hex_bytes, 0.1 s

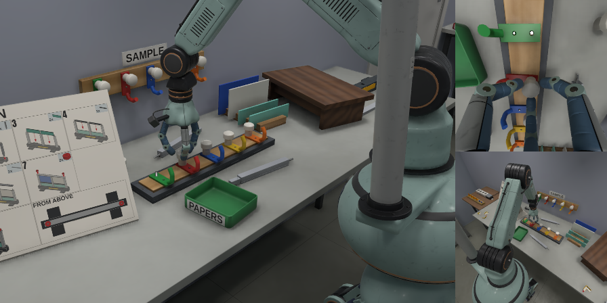R -100 591 1109, 1 100 0, -30 0 96, 33, tips 0 -24 146, 22 13 147, -21 12 146. Base. Camera 662, 2 47 88, 100 -4 0

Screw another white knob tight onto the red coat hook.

8027FF80681980C523C52800800800800800800800800800800800800
